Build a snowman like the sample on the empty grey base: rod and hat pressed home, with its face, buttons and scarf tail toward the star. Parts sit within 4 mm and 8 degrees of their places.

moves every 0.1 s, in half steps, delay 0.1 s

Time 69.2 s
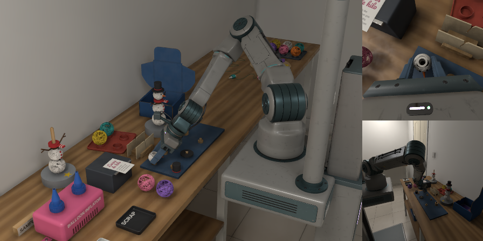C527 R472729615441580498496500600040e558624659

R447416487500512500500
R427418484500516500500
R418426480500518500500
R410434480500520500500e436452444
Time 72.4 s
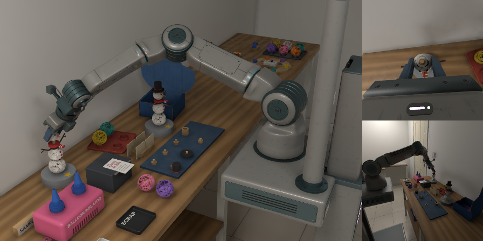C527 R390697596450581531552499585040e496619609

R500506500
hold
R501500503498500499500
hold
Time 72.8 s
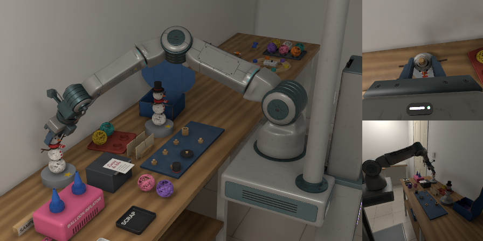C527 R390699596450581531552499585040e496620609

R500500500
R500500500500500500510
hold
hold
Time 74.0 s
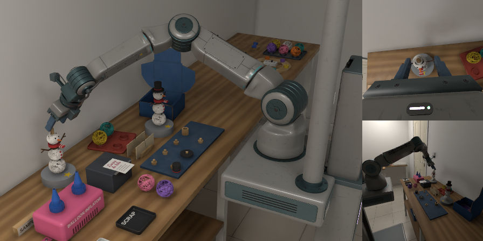C527 R396684598449581529549500587064e502611611

R600518529500488500500
R599530528498486499500e572464551
R599538528498486499500e567474548
R597542527498486499500e564478541
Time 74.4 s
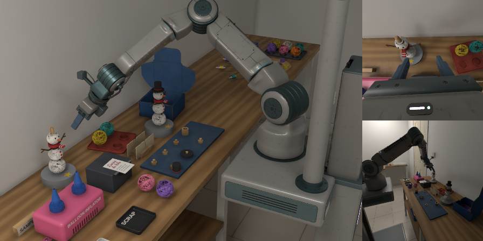C527 R416687604446581524541500591064e517600622

R598544525501488498500e560482536
R597544527501488498500
R597542527498486499500
R597542527498486499500
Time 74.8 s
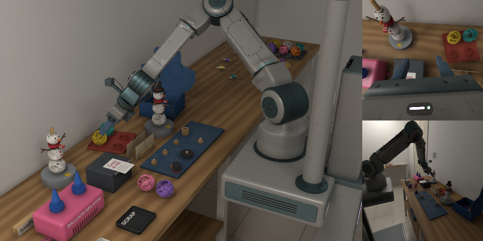C527 R437696610444581519532500595064e530596630

R597544527500488500500
R595544526501488498500e568520553
R595542526499488497500e573524552
R597542527498488499500e578526548
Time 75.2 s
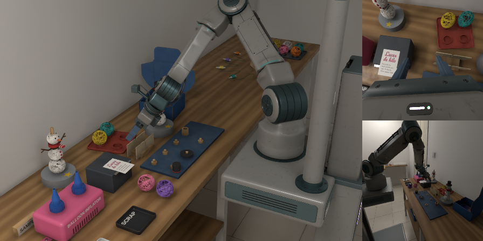C527 R457705615443581514523500597064e544598640

R597542527500486500500
R597544527500486500500
R597544527500488500500
R595542526500488500500
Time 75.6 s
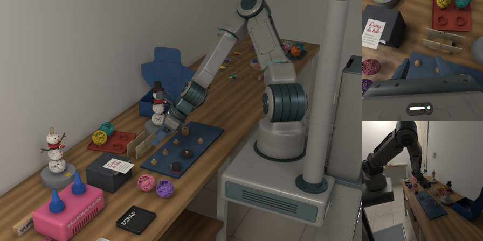C527 R478714621441581508513500599064e562604650

R594542528501488498500
R589540524499488497500
R571532520498490499500
R549522513500494500500
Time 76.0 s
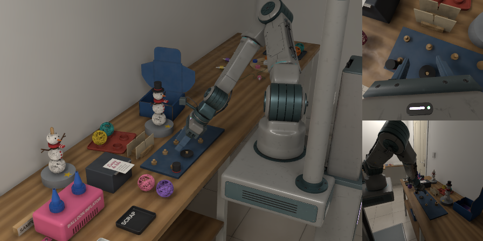C527 R497723626441581503504500600064e582611655

R526512507
hold
R500500500
hold
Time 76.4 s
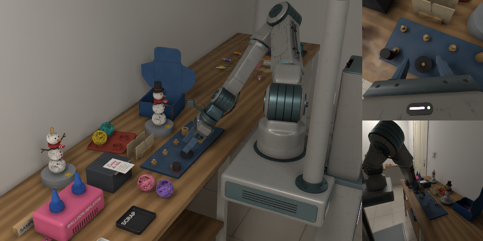C527 R502725628441581502503500600064e590613655

R500502500
R500518500500498500500
R500534500
R500538500
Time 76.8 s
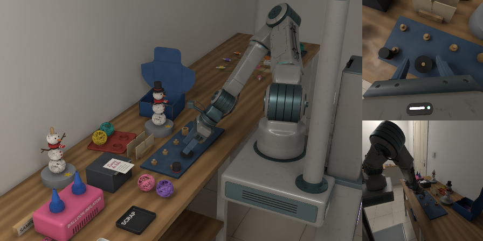C527 R502727627441581501502500600064e589615656

R500530500
R500518500
hold
hold
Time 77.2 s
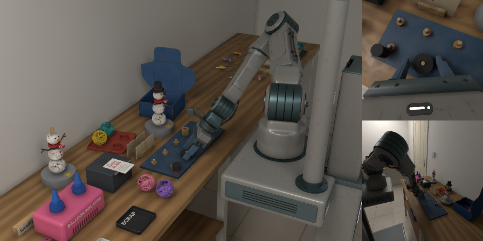C527 R502733628441581501502500600064e589622659

R500498500500500500483
hold
hold
hold
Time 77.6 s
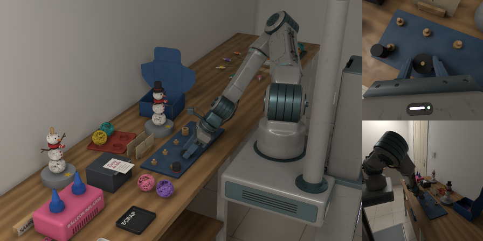C527 R502732628441581501502500600047e589622659

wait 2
R498476499
R495450497
R475430491500504500500
R449426486500506500500
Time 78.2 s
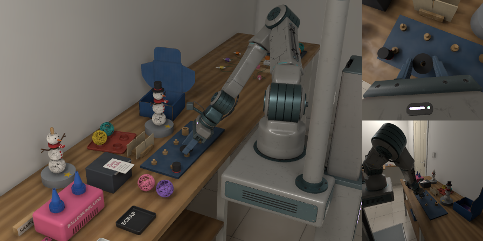C527 R501726627441581501502500600047e589616657

R425430480500506500500
R413438477500508500500
R409446475500510500500
R406452475500510500500
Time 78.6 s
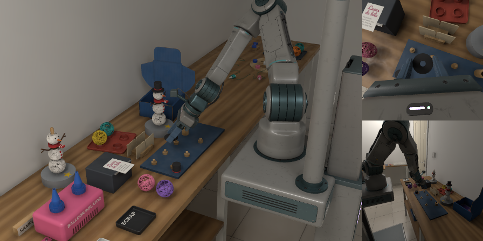C527 R485711623442581505508500600047e575601649

R406454475500510500500
R405454474500510500500
R405456474500508500500
R405456474502508501500
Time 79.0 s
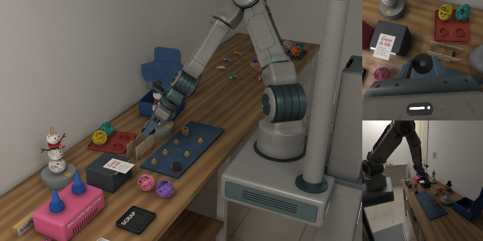C527 R465702617443581509515500599047e556591638

R406456475502510501500e431474441
R406456472500510500500e437480443
R406456475500510500500e441488448
R406456475500510500500e444498457
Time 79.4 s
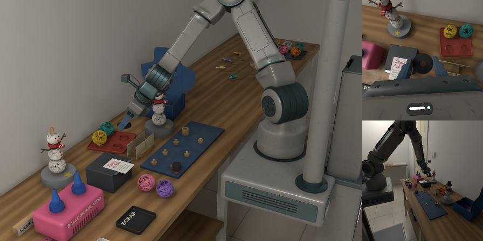C527 R445693612444582513522500598047e541585626

R405456474500510500500e447510471
R405460474500510500500e446522480
R405462474500510500500e443530485
R405464474500510500500
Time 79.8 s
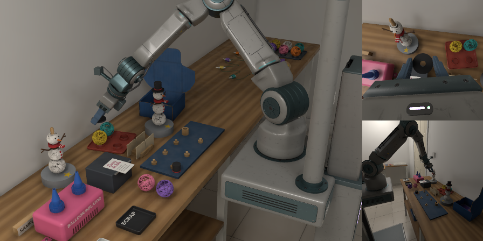C527 R425684606445582517529500596047e529586618

R402470475501508503500
R399476473501506503500
R400488471502506501500
R406498472500506500500
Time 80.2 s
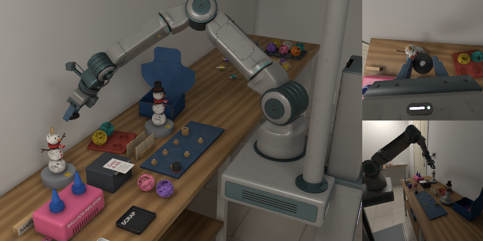C527 R404679600446582520534500594047e515595614

R425508480
R450510489
R476506496
hold
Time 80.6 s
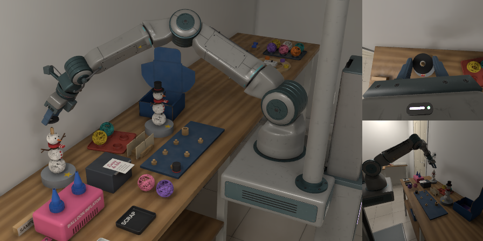C527 R390680596447582520536500593047e503607608

R500498500
hold
R500500500
hold
R502510501
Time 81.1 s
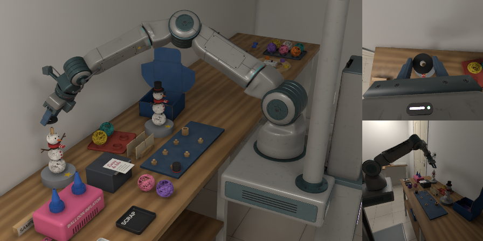C527 R390680596447582521536500593047e502607608

R502528501502502501500
R502542501
R500542500
R500536500
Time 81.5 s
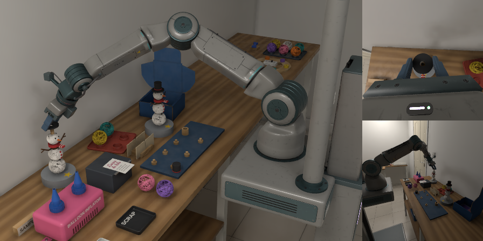C527 R390687596447582522537499593047e501609607

R500530500
R500522500
hold
hold
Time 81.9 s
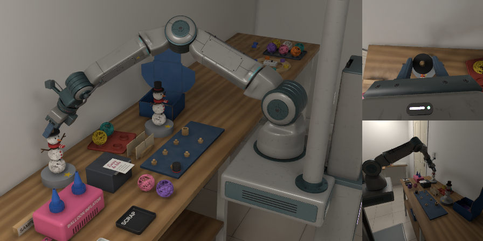C527 R390692596447582522537499593047e499611607

hold
R500500500500500500513
hold
hold
hold
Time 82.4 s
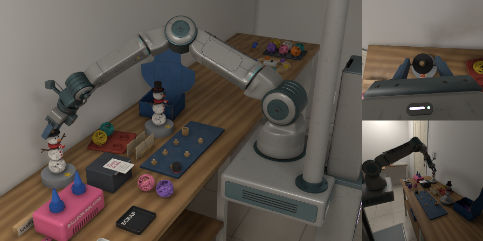C527 R390692596447582522537499593060e499611607

R504488500
R511466502500502500500
R536462504500508500484
R572482506500516500500
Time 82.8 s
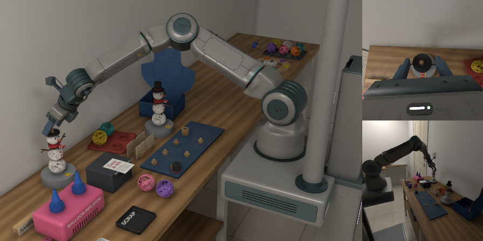C527 R391688597447582522538499593055e501609608

R597508508500522500500e546440503
R604524508498524499500
R604536508498526499500
R604540508501526498500
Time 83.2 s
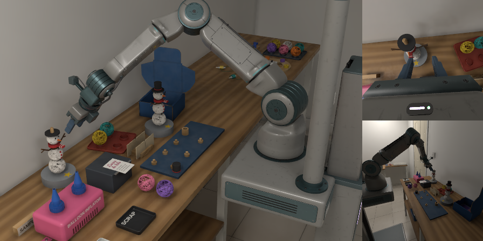C527 R411690598451581530552500585044e509597608

R603542507501524498500
R603544507498524499500
R604544508498524499500e516484501
R603542507501524498500e512490503
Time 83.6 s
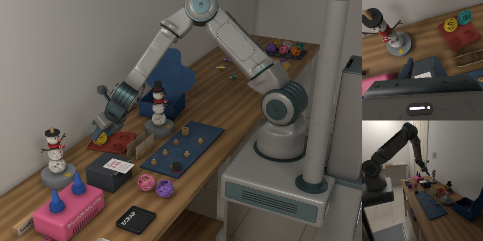C527 R433699600457581539566500575044e515590606

R603542507501524498500
R603544507498524499500
R603542507498524499500
R602542509500524500500
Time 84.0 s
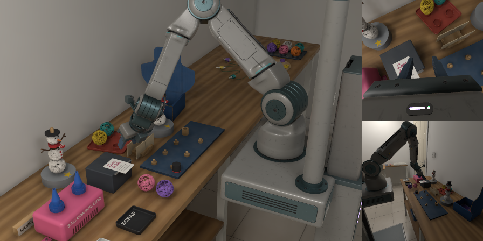C527 R455707601464581546578500562044e517588606

R601544506501524498500
R601544506501524498500e486520517
R601542506500524500500
R600540508498522499500
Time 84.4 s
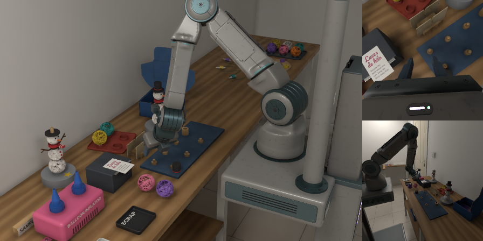C527 R477716602472581552588500548044e515591608

R587536506498520499500
R564526504500516500500
R539516502501510498500
R516506501
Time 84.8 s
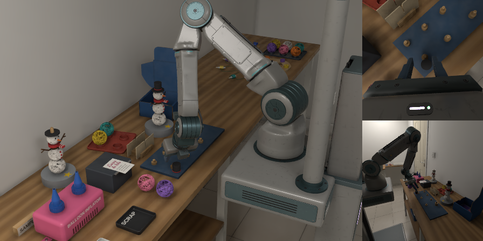C527 R493723603479581554593500536044e512596611

hold
hold
R500520500
R500540500e477552528
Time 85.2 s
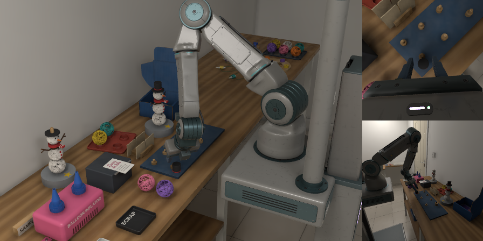C527 R494724604480581555593499536044e512597612

R499544502e480564542
R499534502e488554537
R500518500e493532522
Re497512508
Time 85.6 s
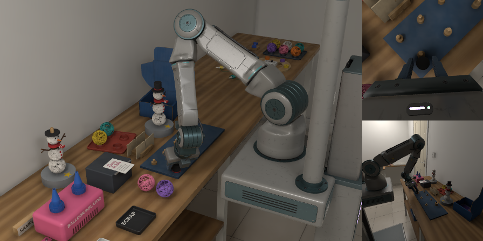C527 R494732604480581555593499536044e508608618

R500502500
R502500501500500500472
R500500500
hold
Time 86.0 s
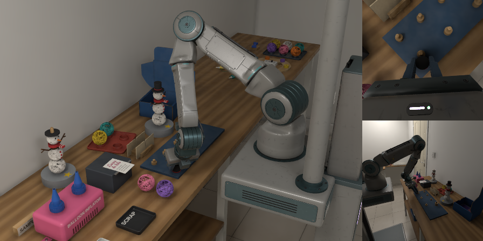C527 R494732604480581555593499536029e507610619

R500500500
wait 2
R494474501500498500500
R483448501500496500500
R456428498500490500500
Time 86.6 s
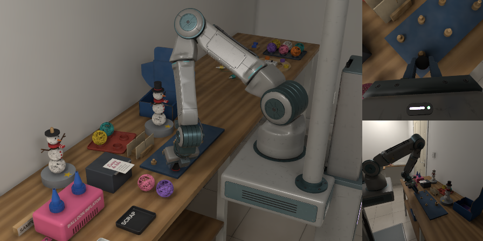C527 R493729604479581554593499536028e508608619

R429424495500482500500
R412426493500478500500
R404432493500476500500
R402438494499476502500e529464485
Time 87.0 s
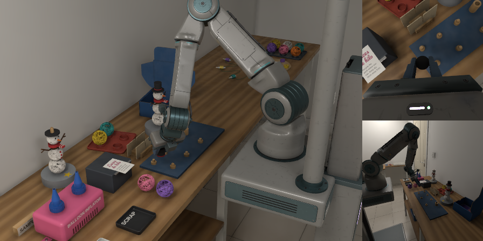C527 R478713603473581551588499548028e517592613

R399440494499476502500e523476491
R399442494500476500500e515484491
R398442491500476500500e508490491
R397442490499474502500e503494495
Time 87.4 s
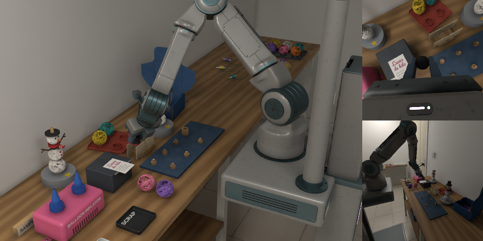C527 R457701601465582546578499562028e522586610

R397442493501474503500e497500498
R399444494502474501500e492508502
R398444491500474500500
R398446491500476500500
